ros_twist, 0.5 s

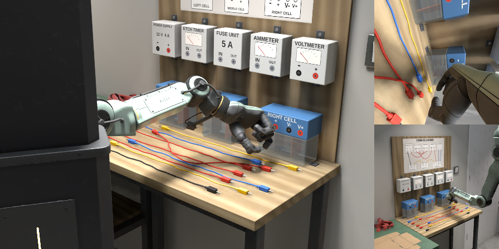R 239 -607 62, -61 -39 -69, 51 -86 3, 9, tips 22 36 129, 23 76 131, 8 52 89, -13 48 80. Base. Camera -955 -41 592, 91 -26 -33, -27 -96 0

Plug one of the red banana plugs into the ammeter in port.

twist: {linear: {x: 0.003, y: -0.006, z: -0.017}, angular: {x: 0.00, y: -0.01, z: 0.01}}
gripper: {position: 0.009}
thumb: {thumb_x: 0.000, thumb_y: 0.000, thumb_z: 0.000}
index: {index_x: 0.000, index_y: 0.000, index_z: 0.000}
middle: {middle_x: 0.000, middle_y: 0.000, middle_z: 0.000}
ring: {ring_x: 0.000, ring_y: 0.000, ring_z: 0.000}
cmd_vel: {linear: {x: 0.000, y: 0.000}, angular: {z: 0.000}}
